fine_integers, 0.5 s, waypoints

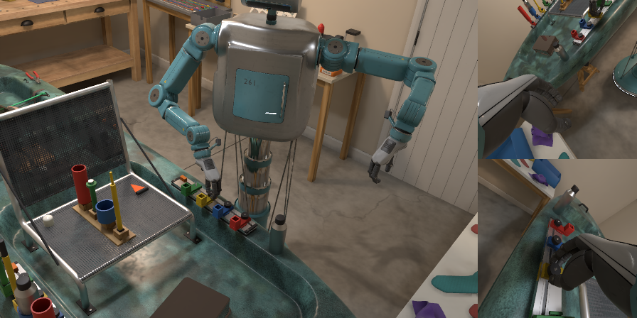R 359 -109 30, 1 1 -100, 77 64 1, 18, tips 8 29 123, 25 61 125, 7 65 126. L 363 459 247, -24 20 -95, -73 61 31, 40, tips 15 -19 124, 24 -74 125, 6 -74 126. Base. Camera 1637 217 1066, -82 -15 -55, -22 97 6
35870,-10868,2956,13373,28403,136,1828,772,2934,12335,2471,6054,12468,700,6469,12573,36348,45921,24745,12633,-26961,-4306,3979,1539,-1920,12439,2351,-7417,12539,603,-7380,12557,0,0,0

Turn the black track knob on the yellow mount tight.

35926,-10968,2975,5586,30857,27,2694,712,2419,12367,2507,6565,12457,735,6944,12586,36387,45883,24743,12631,-26958,-4312,3972,1553,-1975,12403,2356,-7423,12537,596,-7316,12511,-6,-4,-1
